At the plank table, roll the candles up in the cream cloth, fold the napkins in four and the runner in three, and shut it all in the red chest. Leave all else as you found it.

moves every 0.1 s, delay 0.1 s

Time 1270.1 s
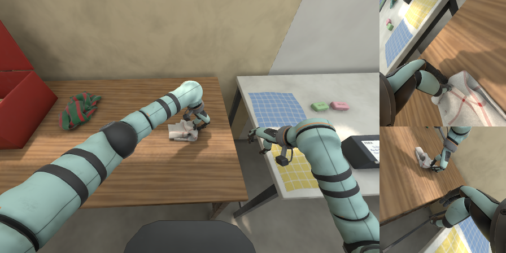C552 R560618320500600500453500588039t513513605i517565606m503566605e602610245 L510637354466594498406466496000t512472604i517460605m507459605e457578301 E500546

L500499499
hold
hold
L500498499500500498500
L501497499501500495500t503481492i499509495m497503497
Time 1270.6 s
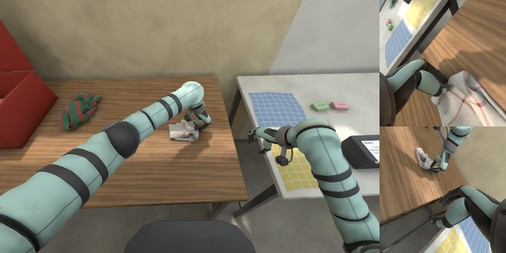C552 R560618320500600500453500588039t513513605i517565606m503566605e602610245 L511637354467594498406467496000t512472604i517460605m507459605e457578301 E500546

L501497499501500494500t501496498i500494500m498492500
L501498499500500495500t501507500i501484501m498486500
L502498498500499495500t501511501i502483501m499488500
L502498498501499494500t500512501i501485500m499487500
L502498499501500494500t500506500i500494499m499493500
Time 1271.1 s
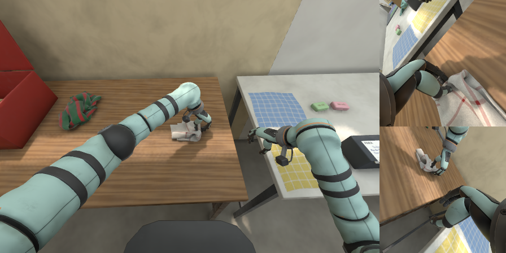C552 R560618320500600500453500588039t513513605i517565606m503566605e602610245 L513637354477597499403477495022t513479604i518443606m504445605e453581300 E500546

L502498499500500495500
L502498499500500495500
L503498499500500495500
L503498499500500495500
L502498499501500495500
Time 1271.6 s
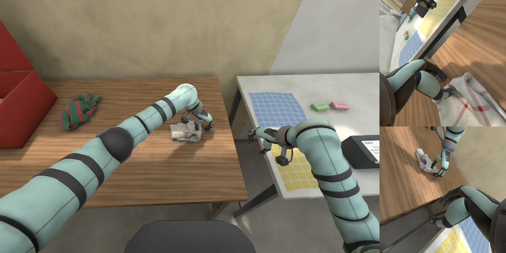C552 R560618320500600500453500588039t513513605i517565606m503566605e602610245 L515637354487599499401487495027t513481604i518441605m503441605e453582300 E500546

L502498499501500495500
L502496499500500495500
L502487498500500496500
L500478499
L497473499500497499500
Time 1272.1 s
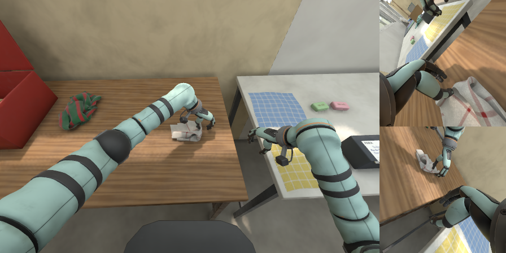C552 R560618320500600500453500588039t513513605i517565606m503566605e602610245 L517632355494600500400494495027t513481604i518441605m503441605e450583300 E500546

L493473499500494499500
L488481499500490499500
L483490500499486500500
L481493500499484501500
L481494500500484501500
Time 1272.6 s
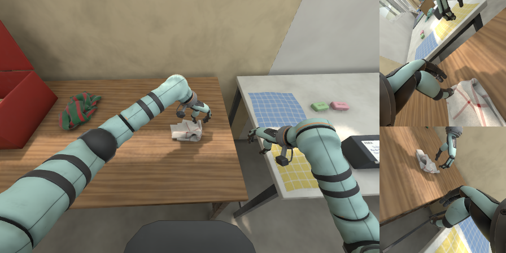C552 R560618320500600500453500588039t513513605i517565606m503566605e602610245 L510623355494600498404494473027t513481604i518441605m503441605e439584300 E500546

L481494501500484500500
L482494501499484500500
L482494500499485501500
L481494500499485501500
L481493500500484501500
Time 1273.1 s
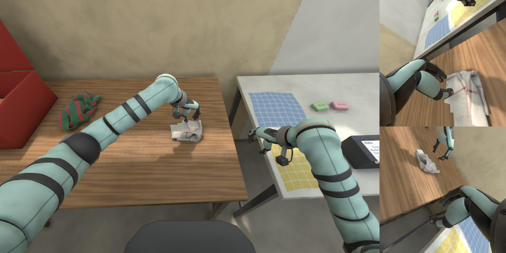C552 R560618320500600500453500588039t513513605i517565606m503566605e602610245 L500620356494600495416492446027t513481604i518441605m503441605e429585298 E500546

L481493500500484501500
L481494500499484501500
L482494500499484501500
L482494501500485501500
L482494501500486501500
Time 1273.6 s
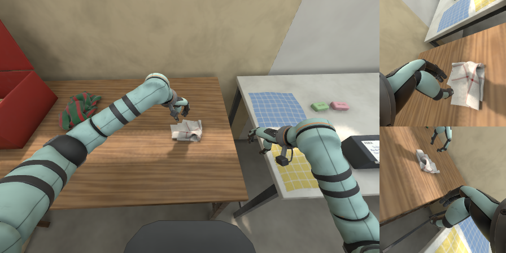C552 R560618320500600500453500588039t513513605i517565606m503566605e602610245 L490618357494600493437491423027t513481604i518441605m503441605e421585296 E500546

L486495500499488500500
L490496500500492500500
L495497499500496501500
hold
hold
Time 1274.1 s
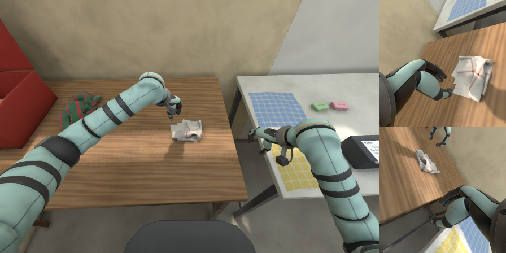C552 R560618320500600500453500588039t513513605i517565606m503566605e602610245 L486616357494599492448490415027t513481604i518441605m503441605e419584296 E500546

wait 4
L500499499
hold
hold
L500502499500497499500t500498500i500501500m500502500
L502505500500494499500t500496500i500503500m500504500
L503507500500492500500m500504500
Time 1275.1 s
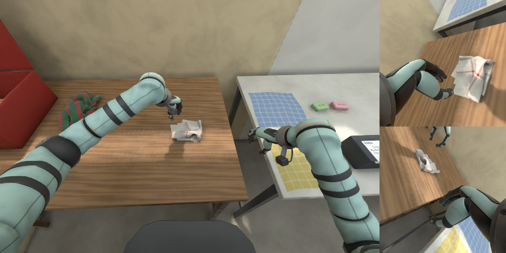C552 R560618320500600500453500588039t513513605i517565606m503566605e602610245 L486618357495599491451490413026t513480604i518441605m503442605e419585296 E500546

L503509500500491500500t500497500i500503500m500504500
L503510501501491500500t500497500i500503500m500504500
L504510501501491500500m500504500
L503510500500490500500t500497500i500503500m500504500
L503511500500491500500t499497500i500503500m500504500
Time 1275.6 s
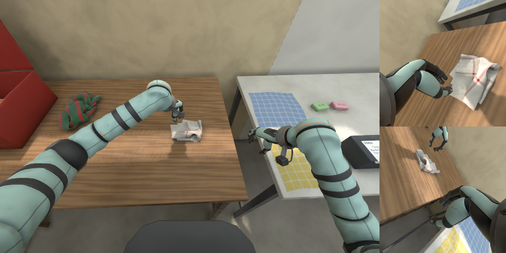C552 R560618320500600500453500588039t513513605i517565606m503566605e602610245 L488624358497599490467490406016t513475604i517446605m503448605e424588295 E500546

L504515499501494500500m500504500
L504519498501496500500t500497500i500503500
L503517498t500497500i500503500
L502512497t500497500i500503500
L502507492t500501500i500499500
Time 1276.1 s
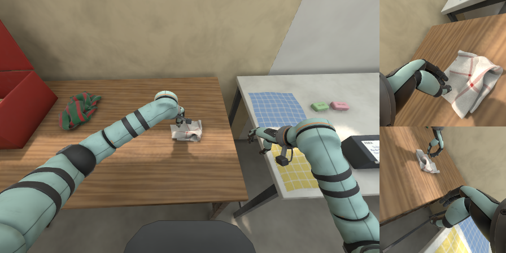C552 R560618320500600500453500588039t513513605i517565606m503566605e602610245 L490633358498600491475490404007t513471604i517450605m503452605e427592293 E500546

L503503487t501494498i500503499m500503499
L503500485t500499500i500501500m500501500
L503499484t500496499i500502500
L503499484t501489496i500507497m500503498
L503498484t502479491i499513494m500507497
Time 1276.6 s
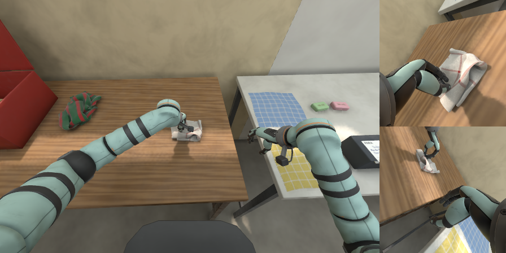C552 R560618320500600500453500588039t513513605i517565606m503566605e602610245 L492635351498600491475491404002t513468603i517452605m503454605e425596290 E500546

L502499484t500504502i500498501m500499501
L502500484t501500500i500501500m500500501
L502500484t500507503i501497502m500496502
L502501484i501499501
L502501484i500499501
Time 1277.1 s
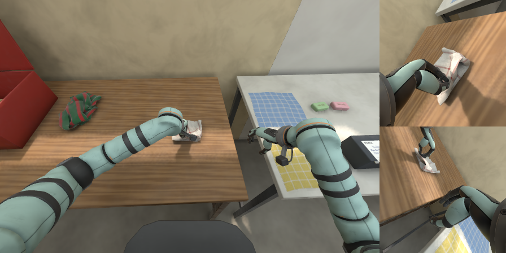C552 R560618320500600500453500588039t513513605i517565606m503566605e602610245 L494635342498600491475491404000t513466603i518453605m503455605e424599287 E500546

L502499484
L501491488
L500482493
L496477502499504500500
L492476510499508500500
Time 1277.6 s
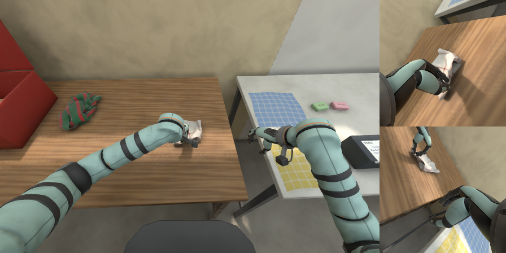C552 R560618320500600500453500588039t513513605i517565606m503566605e602610245 L494631337498600491474491404003t512469604i517453605m503453605e423599287 E500546

L489478517500511500500
L487480521500512500500
L486481522500512500500
L488481521500511500500
L490484517500508500500
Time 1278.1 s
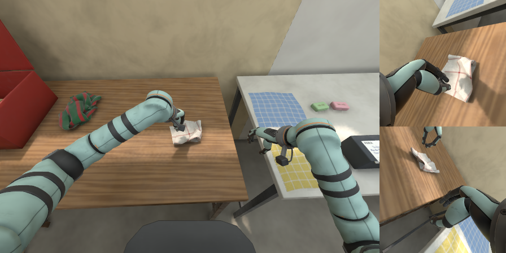C552 R560618320500600500453500588039t513513605i517565606m503566605e602610245 L488620347495599491454490412003t512469604i517453605m503453605e418589292 E500546

L493489511500506500500
L496494505
L498498501501501499500
hold
L500498499500500500500
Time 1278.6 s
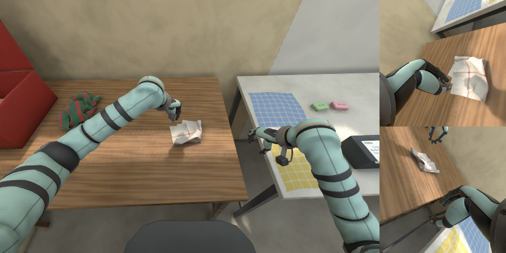C552 R560618320500600500453500588039t513513605i517565606m503566605e602610245 L486617352495600492447491415003t512469604i517453605m503453605e417587293 E500546

hold
hold
L499503499501496500500
L498507500501491500500
L497510500501487500500
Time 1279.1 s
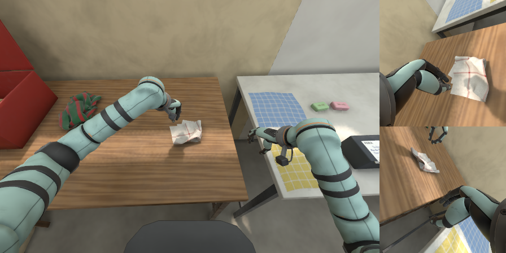C552 R560618320500600500453500588039t513513605i517565606m503566605e602610245 L486618352496600492451491413003t512469604i517453605m503453605e418588293 E500546

L496512501501485500500
L496512502502485500500
L497512502502485500500
L497513501501485500500
L497513501501485500500
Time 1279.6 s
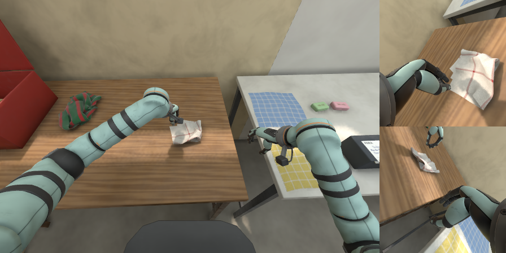C552 R560618320500600500453500588039t513513605i517565606m503566605e602610245 L484625354498600493478493403003t512469604i517453605m503453605e421593290 E500546

L497512501502485500500
L496513501502485500500
L498516501501489500500
L498518500501493500500
L499516499501496500500
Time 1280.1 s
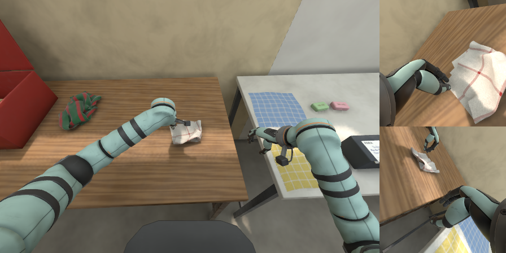C552 R560618320500600500453500588039t513513605i517565606m503566605e602610245 L483634355500600494503494400003t512469604i517453605m503453605e425598288 E500546

L499511499
L499505499
hold
hold
hold
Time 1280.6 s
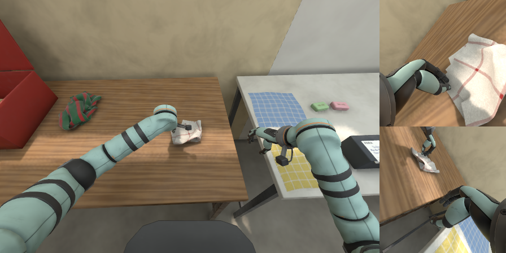C552 R560618320500600500453500588039t513513605i517565606m503566605e602610245 L483639355500600495505495400003t512469604i518453605m503453605e425599287 E500546

hold
hold
L499500499
Li501499500
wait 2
L500499500500501500500i500499501
L501500503500503500500
L501500505500504500500
L502499506500503500500i500497501
L502499506500503500500i500496501
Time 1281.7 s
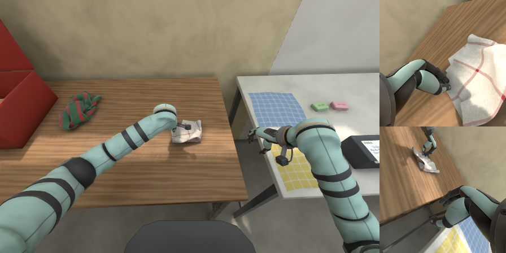C552 R560618321500600500453500588039t513513605i517565606m503566605e602610245 L483639357499600495501495400002t512469604i518455605m503453605e426598289 E500546

L501500506500504500500i500495501
L502500505500504499500
L503499504500503500500
L504499504500503500500i500495502m500499500
L505500504500503500500
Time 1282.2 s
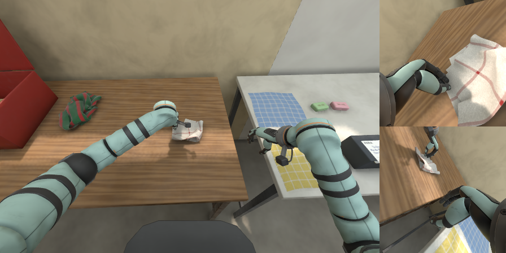C552 R560618320500600500453500588039t513513605i517565606m503566605e602610245 L485639360499600495494495400003t512469604i518453605m503453605e427596291 E500546

L505500503501503500500i501495502
L505500502501503500500
L506499502500503500500
L507500502
L505500501500501499500
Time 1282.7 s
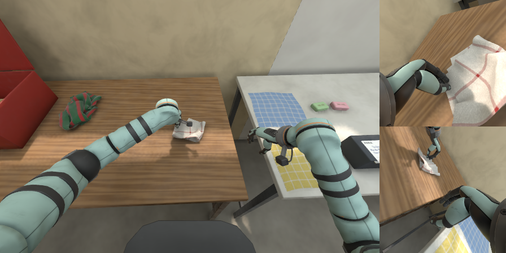C552 R560618320500600500453500588039t513513605i517565606m503566605e602610245 L488638362499600495489495401004t512469604i518452606m503452605e429594292 E500546

L502500500500501499500
L500500499
Li500497500
hold
L500496499
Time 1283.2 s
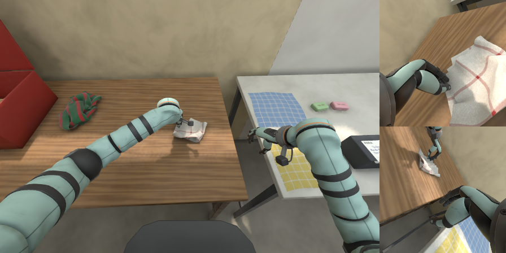C552 R560618320500600500453500588039t513513605i517565606m503566605e602610245 L489639362499600495488495401004t512469604i518452605m503452605e429594292 E500546

L500488499
L500486499i500501500
L499492499i500503500
L499496499
hold
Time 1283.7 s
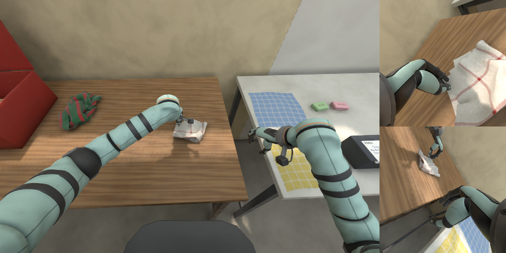C552 R560618320500600500453500588039t513513605i517565606m503566605e602610245 L489635362499600495488495401004t512469604i518452606m503452605e429593293 E500546

hold
L499495499t500506500i500495499m500495500
L498491498t500511500i500489499m500489500
L497489496501502500500t500516500i500484500m500487500
L495488493501504500500m500488500
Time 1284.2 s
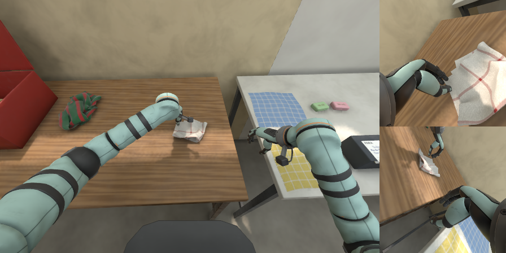C552 R560618320500600500453500588039t513513605i517565606m503566605e602610245 L488632361499600496487496401022t512478605i518443605m503444605e428593293 E500546

L493489492501504500500
L492490491501503500500
L492490491501503500500
L492490492501504500500
L493490492501504499500
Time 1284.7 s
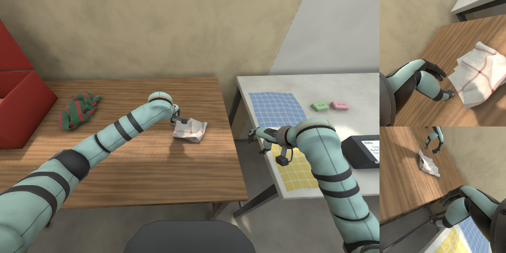C552 R560618320500600500453500588039t513513605i517565606m503566605e602610245 L485627357499600498480498402036t512485604i518436606m503436605e421593291 E500546

L493490491501504499500
L494492493501503500500
L496494495501502500500
hold
L499498499
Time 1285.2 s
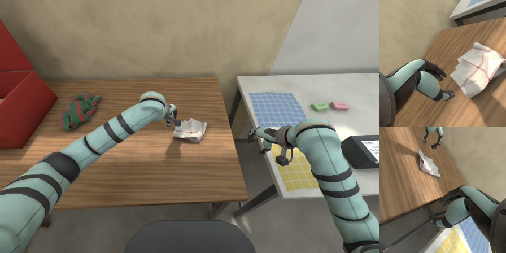C552 R560618320500600500453500588039t513513605i517565606m503566605e602610245 L482624355500600500475500403036t512485604i518436606m503436605e416593289 E500546

hold
hold
L504505502500497500500
L508512505500494500500
L512517507500492500500
L514518508500490500500
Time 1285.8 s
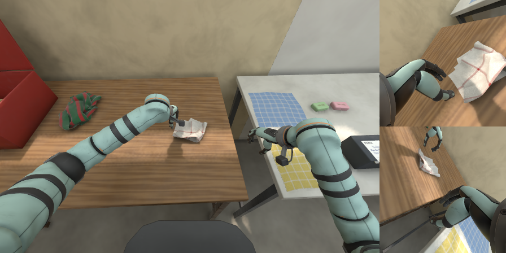C552 R560618320500600500453500588039t513513605i517565606m503566605e602610245 L486629357500600500483500402036t512485604i518436606m503436605e422595290 E500546

L511515506500492500500
L507512504501495500500
L503510501501497500500
L500510499
L499508499
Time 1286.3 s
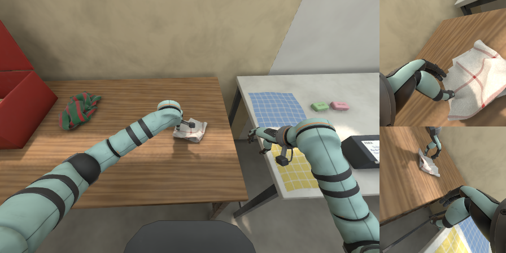C552 R560618320500600500453500588039t513513605i517565606m503566605e602610245 L489637359500600500492500400036t512485604i518436606m503436605e428597290 E500546

L499504499
L499501499
hold
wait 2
L500500499
L500501499
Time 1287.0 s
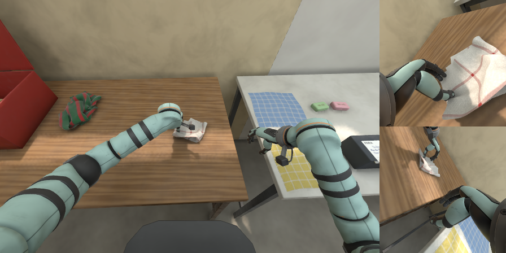C552 R560618320500600500453500588039t513513605i517565606m503566605e602610245 L489638359500600500492500400036t512485604i518436606m503436605e429597289 E500546

L499502499
L499502499
hold
Lt501501500
hold
hold
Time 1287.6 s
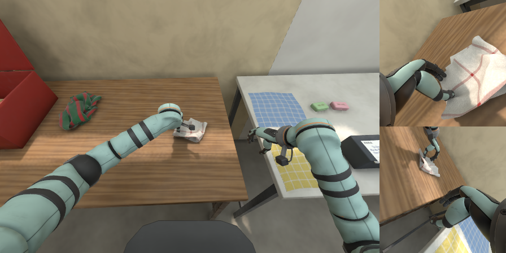C552 R560618321500600500453500588039t513513605i517565606m503566605e602610245 L489639360500600500492500400036t512485604i518436605m503436605e429597290 E500546

L499502499t500495500i500506500m500505500
L499502500
Lm500505500
Lt500496500i500506500m500505500
Lt500496500i500506500m500505500
Lt500496500i500506500m500505500
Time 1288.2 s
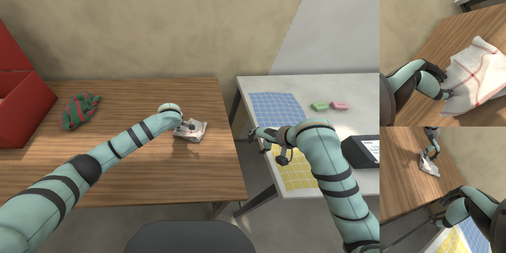C552 R560618321500600500453500588039t513513605i517565606m503566605e602610245 L489639360500600500492500400026t512482604i518443606m503444605e429597290 E500546

Lt500495500i500507500m500505500
Li500507499m500505500
Lt500495500i500507499m500505500
Lt501494500i500507499m500505500
Li500505500m500505500
